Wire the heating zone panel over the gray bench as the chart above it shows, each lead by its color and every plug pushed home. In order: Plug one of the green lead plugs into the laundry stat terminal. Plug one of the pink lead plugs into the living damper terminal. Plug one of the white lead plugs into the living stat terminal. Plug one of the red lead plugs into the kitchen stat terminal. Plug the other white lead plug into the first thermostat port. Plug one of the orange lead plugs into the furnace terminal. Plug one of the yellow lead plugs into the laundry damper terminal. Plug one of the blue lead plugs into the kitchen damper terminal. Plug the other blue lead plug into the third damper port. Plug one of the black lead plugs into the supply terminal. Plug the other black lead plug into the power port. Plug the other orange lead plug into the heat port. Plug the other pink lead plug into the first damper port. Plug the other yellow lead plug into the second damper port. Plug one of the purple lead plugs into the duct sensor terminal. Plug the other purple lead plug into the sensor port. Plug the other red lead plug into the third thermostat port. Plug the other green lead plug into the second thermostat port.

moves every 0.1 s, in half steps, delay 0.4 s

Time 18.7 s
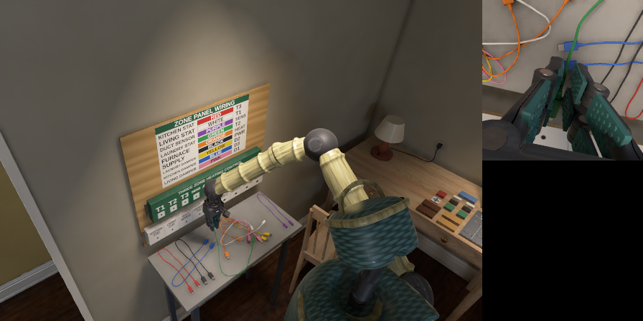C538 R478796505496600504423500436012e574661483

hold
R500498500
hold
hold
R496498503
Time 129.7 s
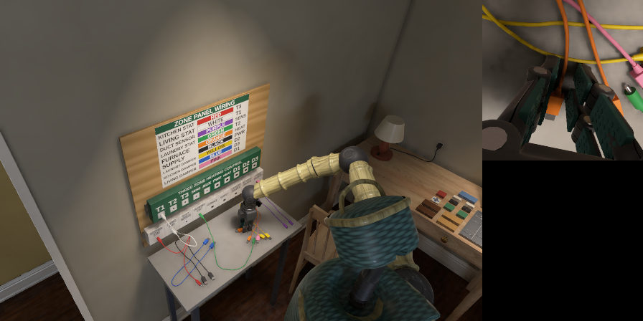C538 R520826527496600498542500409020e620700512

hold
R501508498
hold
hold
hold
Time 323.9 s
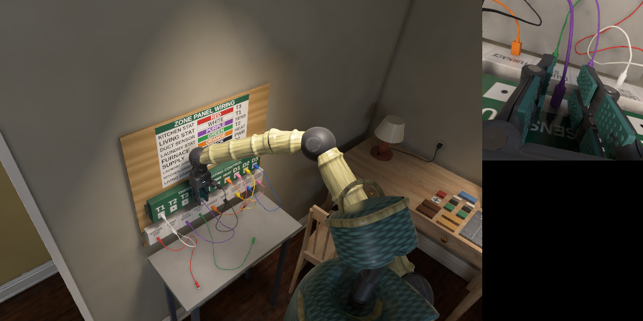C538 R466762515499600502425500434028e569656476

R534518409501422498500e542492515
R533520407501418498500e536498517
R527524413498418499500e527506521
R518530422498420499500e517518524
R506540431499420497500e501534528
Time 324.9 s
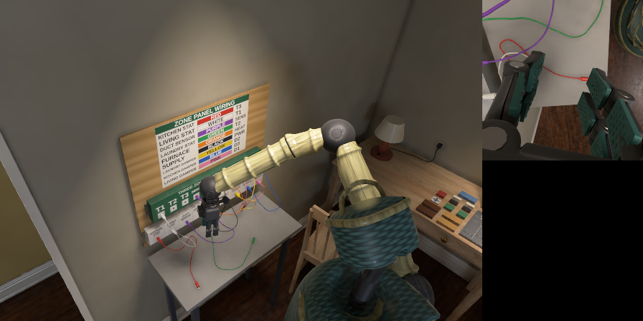C538 R479769475498600501540502408050e585650481

R481552454500420500500e468558517
R480554451500418500500e466558514
R479556453502420501500e463560510
R478560459502424501500e462562507
R478568473500434500500e461564505
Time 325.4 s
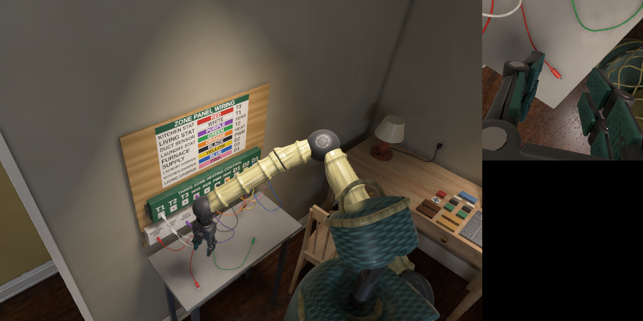C538 R474783462499600499593501462050e578665488

R479576484500448500500e464564504
R481578497500462500500e469564504
R482576504500472500500e473562504
R487562507500480500500
R491544504502486501500
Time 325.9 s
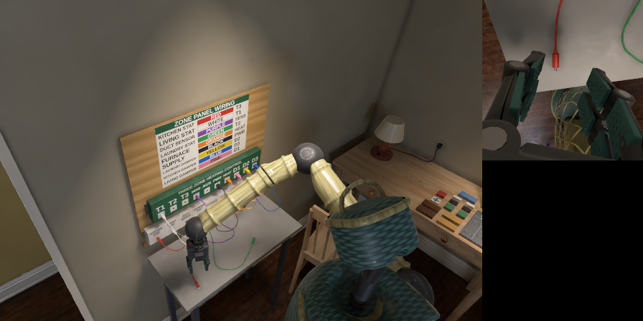C538 R468800452500600499595501531050e567682490

R495522502502492501500
hold
hold
hold
R500502500500500500470
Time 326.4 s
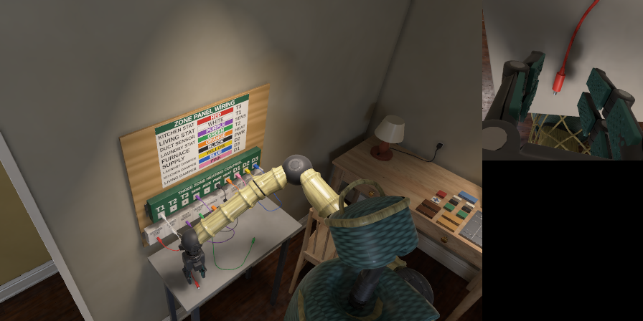C538 R464816452500600499586500551050e560697491

R501506498
R503510499
R503510499498502499500
R501510498
R500510500
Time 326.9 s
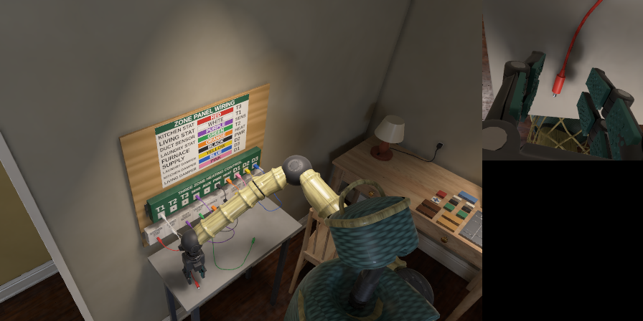C538 R464817452500600499586500551042e560697491

R500510500498500499500
R501510498
R501510498
R500510500e501510503
R500512500e499512502
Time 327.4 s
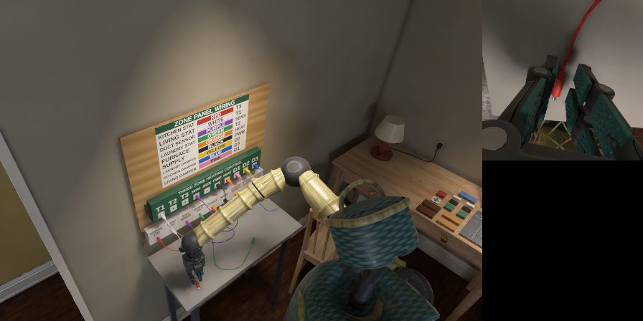C538 R464820452501600498586500551020e559699491

R500512500e499510502
R500510500
R500510500
R501510498
R500510500
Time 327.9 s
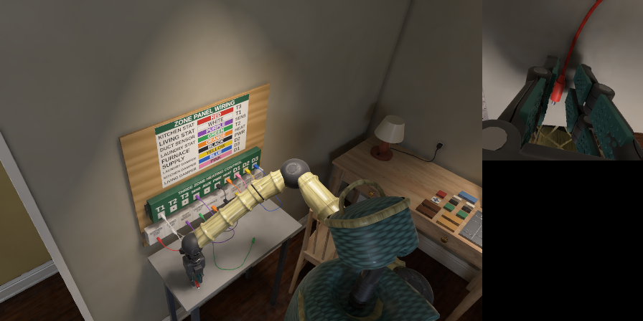C538 R464823452501600498586500551020e559702491

R500510500
R500510500
R500510500
R500500500
hold
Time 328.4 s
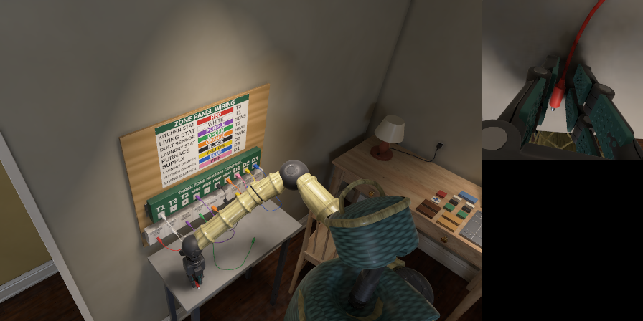C538 R464826452501600498586500551020e558704491

hold
hold
hold
hold
R500500500500500500490
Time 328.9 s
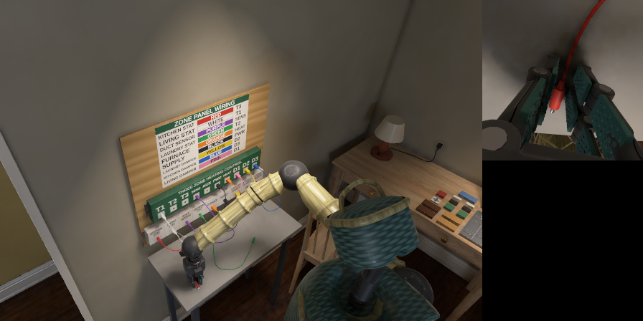C538 R464827452501600498586500551020e558704491

R500500500500500500490
R498500499500500500481
hold
hold
hold
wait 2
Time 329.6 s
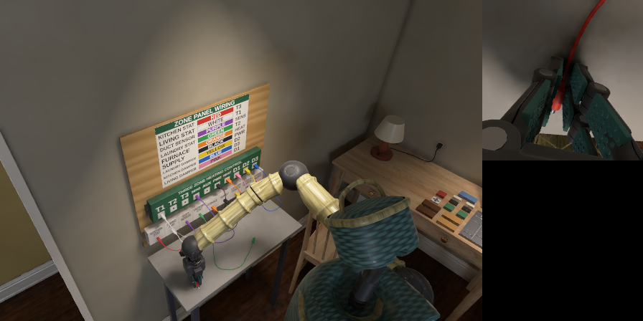C538 R464827452501600498586500551012e558704491

R504476497
R509456491
R529456466e517462502
R552472439e517464502
R567478422e512454495
R567474422498508499500e511450492
R539448455498534499500e516442490
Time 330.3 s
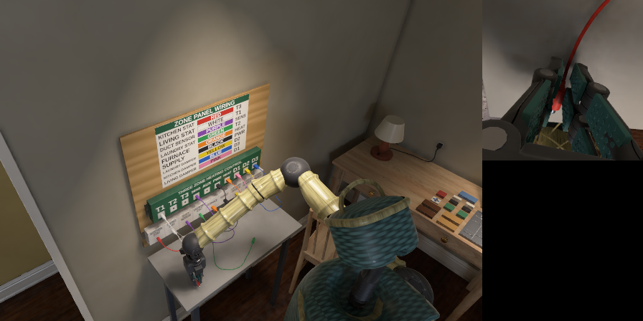C538 R466821451501600498586500550012e559700491

R505418498498562499500e528438494
R479406532498578499500e529438492
R464404551498582499500e524440488
R459404558498584499500e522440484
R462410557500584500500e517442480
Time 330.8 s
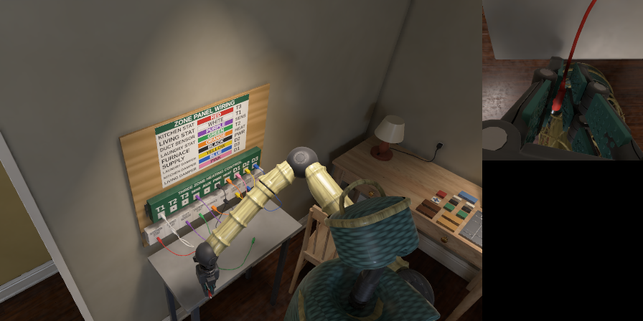C538 R479810435500600498594501535012e563686489

R468418558500584500500e515442476
R475428557500582500500e512448477
R483438559500582500500e512452477
R489448560501582498500e510454476
R495458561501582498500e510458476
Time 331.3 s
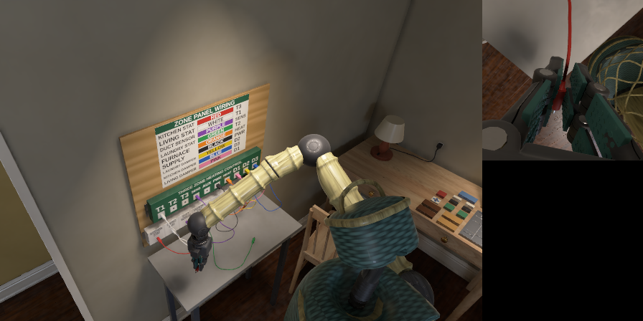C538 R470785449499600498591500458012e570669486

R501464559500582500500e508460475
R504466561500584500500e508460475
R504466561501584498500e505462473
R503468560501582498500e500468473
R499472563500582500500
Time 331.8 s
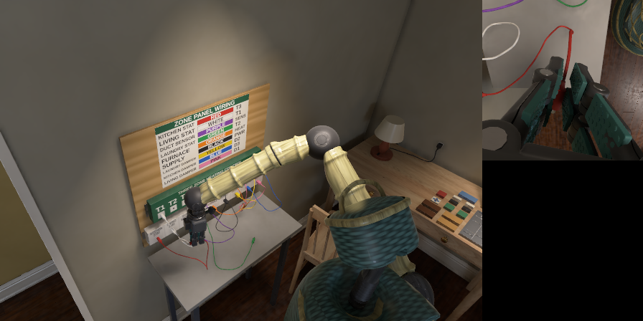C538 R467770465498600499534500406012e573656479

R489482573500582500500
R478494581501576498500
R469508576501556498500e463526497
R464518565502536501500
R471516548502520501500
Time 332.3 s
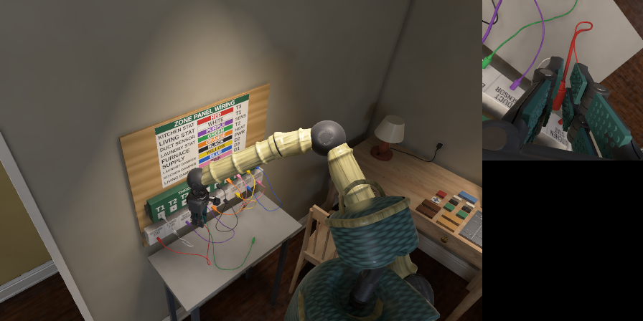C538 R467762483498600500456499410012e574647472

R476508533502508501500
R485504515
hold
hold
hold
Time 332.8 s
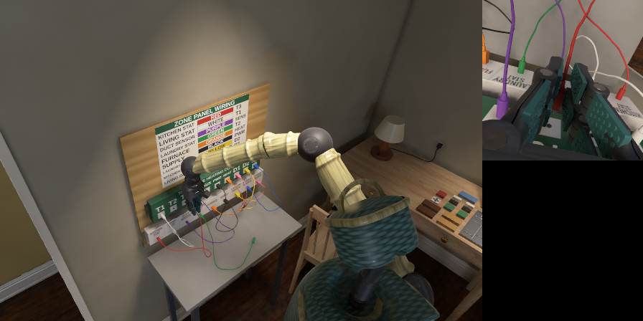C538 R459764500499600500424500435012e565653471

hold
R494500503
R488500510
R489500512
R490500511
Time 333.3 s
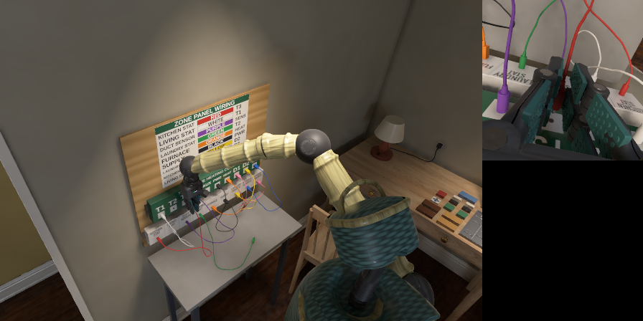C538 R458764501499600501424500435012e563655472

R492500507
R495500506
R495498506
hold
hold
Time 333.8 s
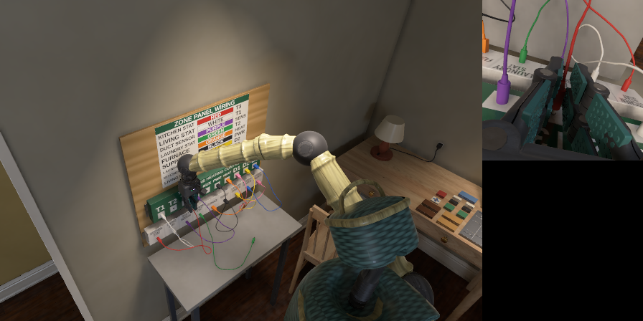C538 R456765504499600501425500434012e562657472

hold
R495498506
R493496510
R490496511
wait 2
R494496508
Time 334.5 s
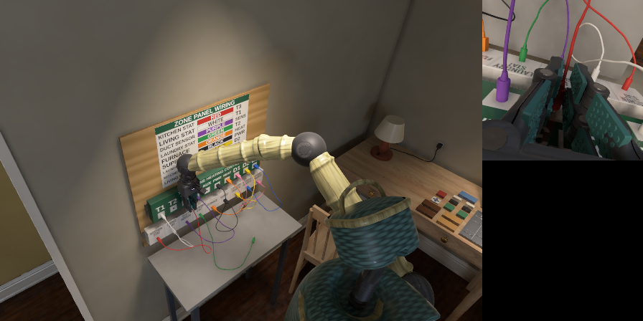C538 R455765504500600500424500434012e561659472

R495496506
hold
hold
R495496506
R494498508
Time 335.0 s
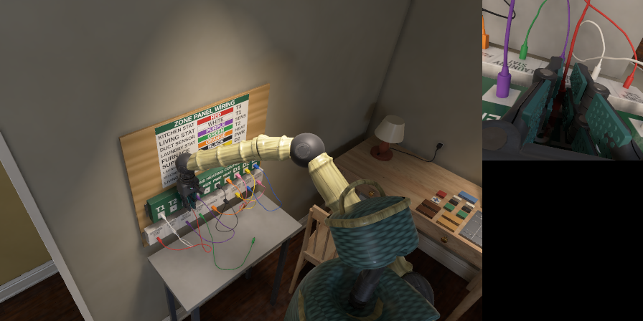C538 R454765506500600500424500434012e560660472

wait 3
R493498510
hold
hold
R497498505503500504510
R500498500503500504516
R502500496
R505496496
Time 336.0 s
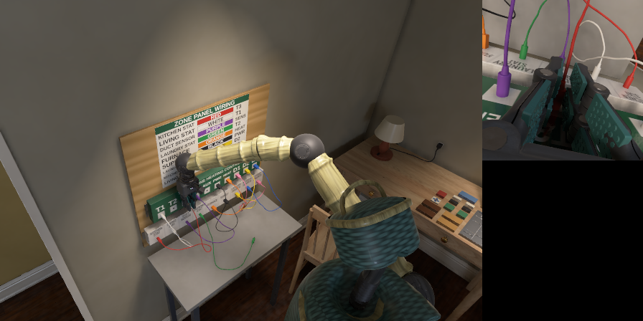C538 R454765506500600500425500434012e559660473

R509480491
R515468483500500500522
R532470474500504500500
R548482464500510500500
R569500455500516500500e548444486
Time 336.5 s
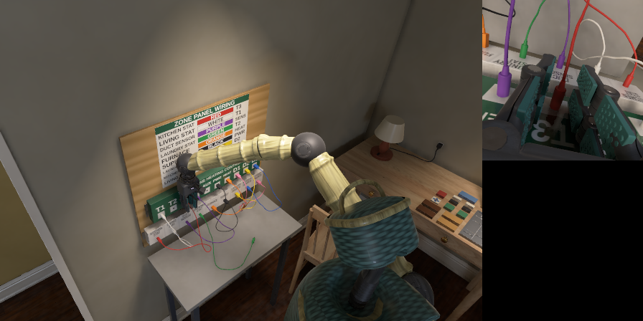C538 R454764505499600501424500434028e560659472

R586518448498520499500
R595532448498524499500
R599538457500528500500
R600546473500534500500
R597554492498538499500e530474491
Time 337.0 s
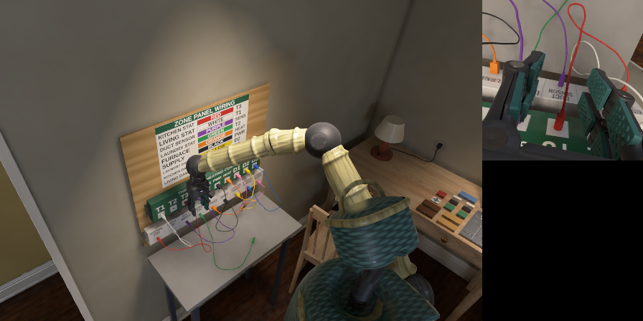C538 R467760496498600502419500441050e569646469

R593564512498540499500
R588570526500540500500
R585570531500542500500
R584570534500542500500
R581574535500540500500e493518517
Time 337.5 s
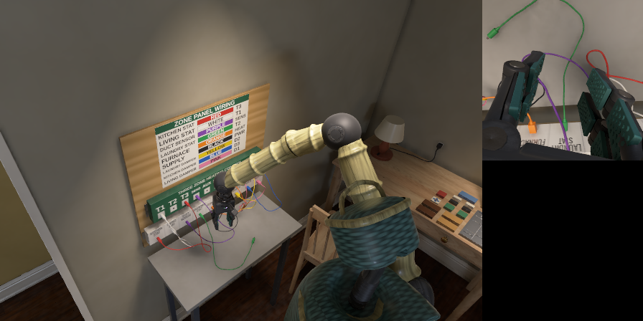C538 R494773489498600502405499469050e580634463

R576576535501538498500e488526519
R560574531501532498500e481532519
R543572525501524498500e475536523
R529572522503518499500
R520572522502514501500
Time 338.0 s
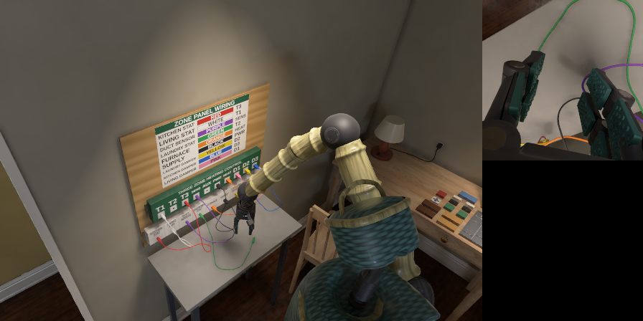C538 R517793498498600502400498508050e580636465

R514560516500508500500
R508542511500506500500
R502522505
R500506500
hold
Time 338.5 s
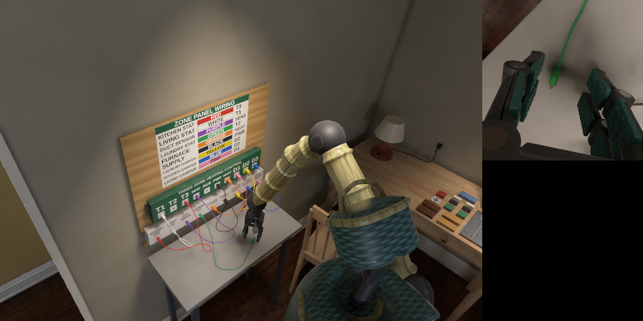C538 R527813504499600503404498527050e574647472

hold
R500500500501500498470
R500504500
R499508497
R501510498
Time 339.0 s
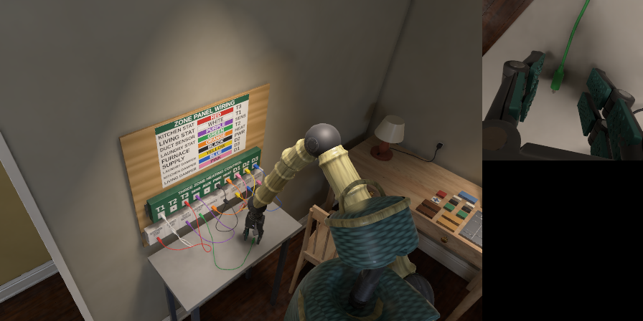C538 R528817506499600503404498529050e572651475

R501510498
R501510498
R501512498501500498500
R501512498
R499510497
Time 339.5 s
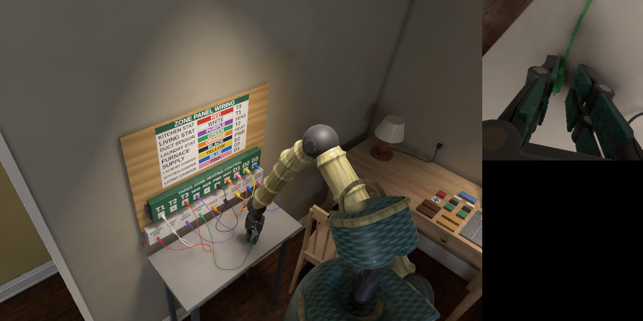C538 R528819505500600503404499529020e570652474

R501510498
R501510498
R500510500
R500510500
R500510500
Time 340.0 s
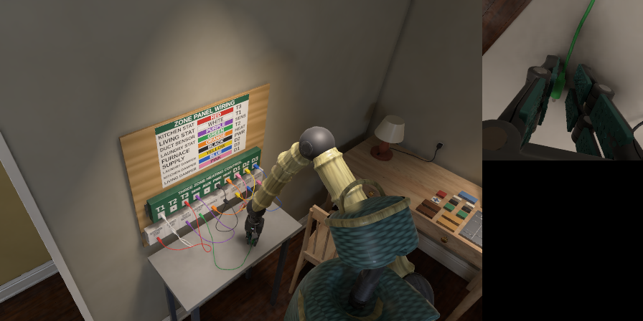C538 R528822505501600504404500529020e568654474

R500510500
R500510500
R500510500
R500512500
R500512500
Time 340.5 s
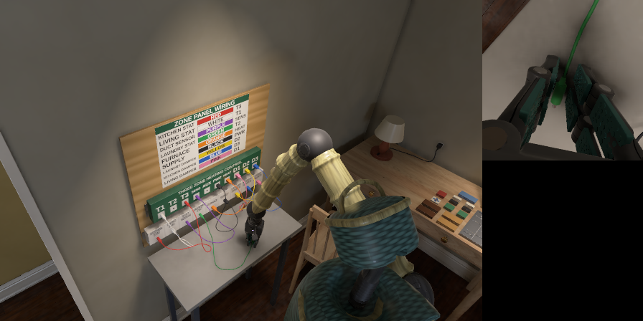C538 R528825505501600503404500529020e566656475

R500500500
hold
hold
hold
hold
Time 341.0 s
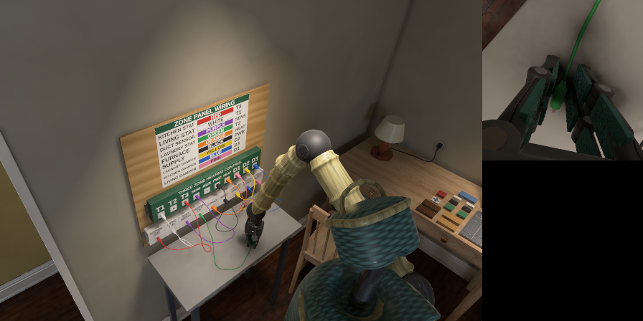C538 R528827505501600503404500529020e565658476

hold
R500500500500500500480
hold
hold
hold
hold
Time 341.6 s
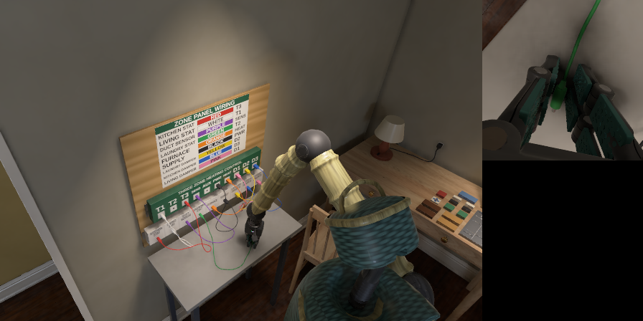C538 R528827505501600503404500529020e565658476

hold
R501476498
R507454490
R528452463
R547458439498498499500
R536440444498490499500
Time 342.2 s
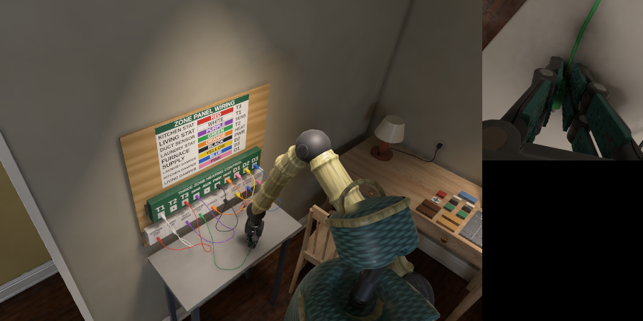C538 R529826505501600503404500529012e565658476

R510416463498482499500
R481398488498478499500e563434474
R458394507498474499500e570448487
R443394515498470499500e565458493
R434400511498470499500e550468495
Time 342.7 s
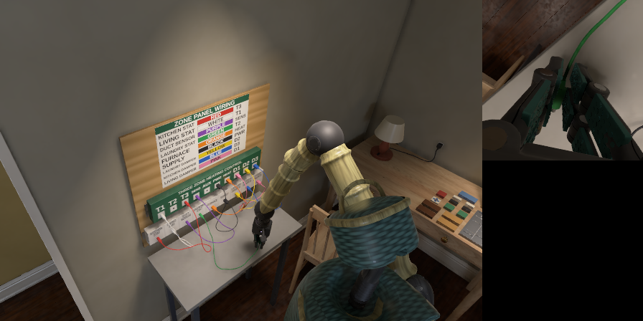C538 R536811494501600504403500524012e570644467

R421406500500468500500e531478493
R413418486500466500500e513490493
R401434473500466500500
R394450465498466499500
R391462459498466499500
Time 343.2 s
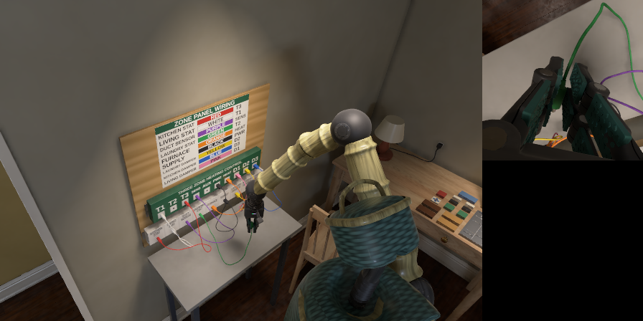C538 R523783495500600503400500498012e586630462

R391466454499466502500e460520499
R392466453499466502500e460522499
R393468454499466502500e454526498
R391472462499468502500e449532498
R388476473499470502500e443540502
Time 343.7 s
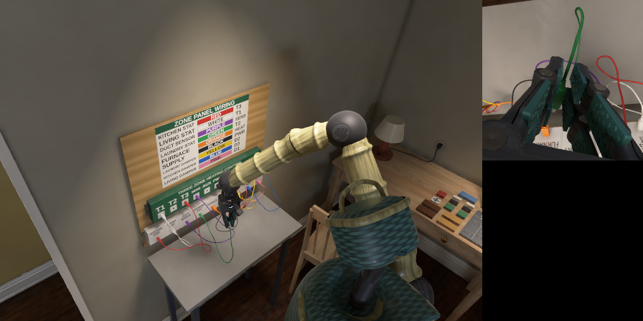C538 R495768487501600503406501466012e582629459

R392492505500476500500e437556512
R399508538502484501500e436570523
R420520553501490503500e449570525
R440522555
R460516547501498503500
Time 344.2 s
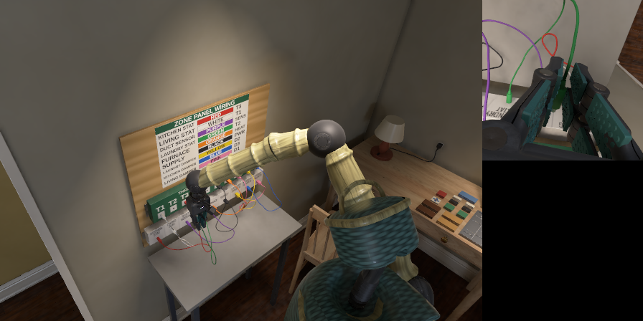C538 R465760477500600502420501440012e568638458

R474508534
R485504519
hold
hold
hold
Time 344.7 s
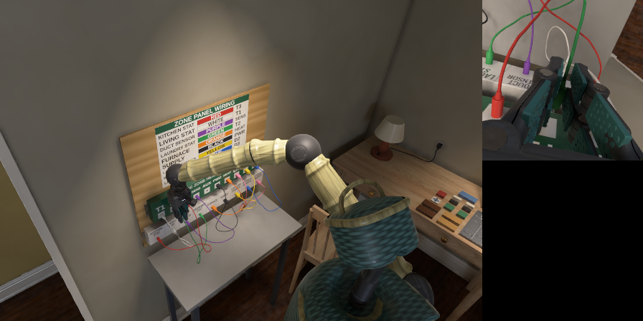C538 R447764490499600502425500434012e554655464

hold
hold
R500498504
R500498509
R499498511
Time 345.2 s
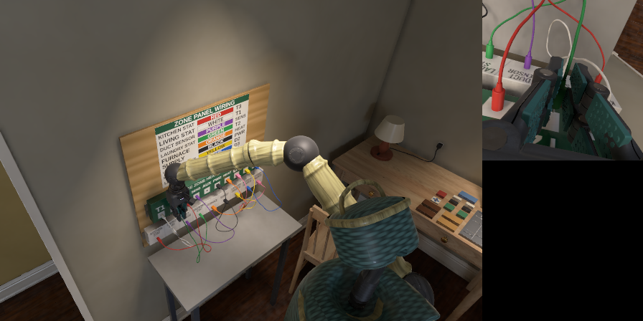C538 R446765491498600502425500434012e553657464

R496498512
R493498510
R492500507
R492502507e500512509
R494500508e503514515
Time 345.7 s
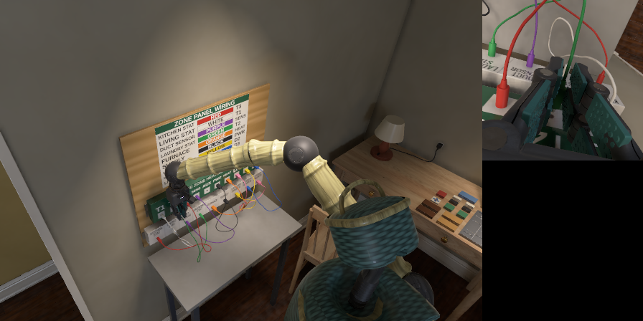C538 R445764493499600502425500434012e553658465

R496498507e503508511
Re503502504
hold
hold
R498498504
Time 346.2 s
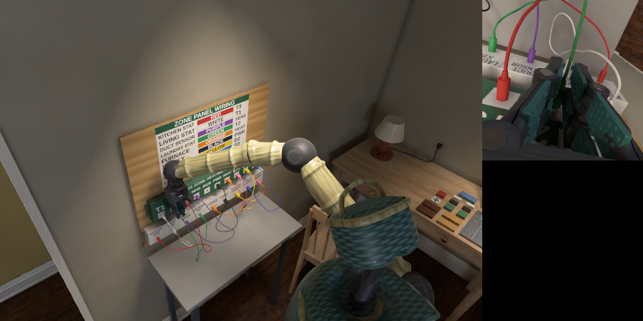C538 R444765495499600502425500434012e552661467

R494498508
R490498511
hold
R493498510
R493498510
R493498510
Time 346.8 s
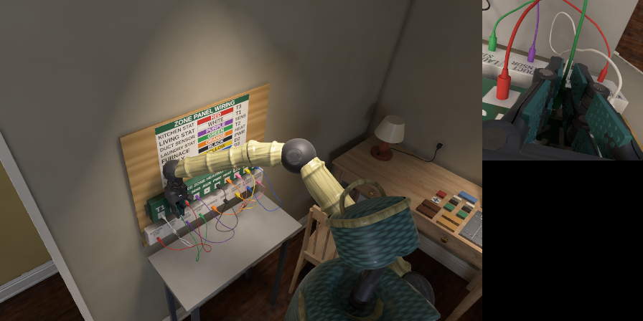C538 R443765495499600501425500434012e552662467

hold
R495498504
hold
hold
R498498504502500501510
R500498500502500501516
